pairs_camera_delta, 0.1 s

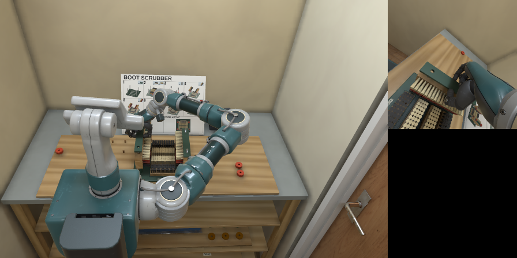R -231 38 1234, -8 78 62, -99 1 -13, 15, tips 18 26 107, 17 67 108, 6 45 63, -10 43 56, -22 41 51. Base. Camera 996, 7 -76 -64

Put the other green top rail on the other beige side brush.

position x=-1 y=+7 z=+6 grip=-15 thumb thumb_x=-1 thumb_y=+10 thumb_z=-4 index index_x=+2 index_y=-11 index_z=-5 middle middle_x=+0 middle_y=+0 middle_z=+1 ring ring_x=+0 ring_y=+0 ring_z=+0 little little_x=+0 little_y=+0 little_z=+0 | base forward=+0 left=+0 turn_left=+0.0
